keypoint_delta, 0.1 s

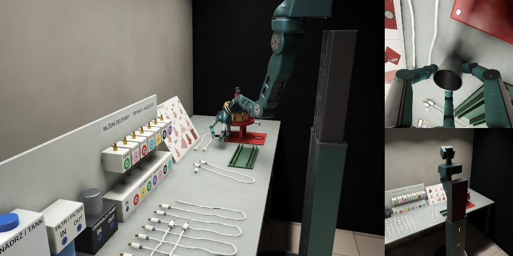R 149 581 1737, -25 96 -16, 87 15 -47, 53, tips 0 -34 152, 30 18 152, -30 17 152. Base. Camera 637, 0 29 96, 100 1 0

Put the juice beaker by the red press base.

R501487499513502494487498509t500510497i488493496m512493496 B500500500
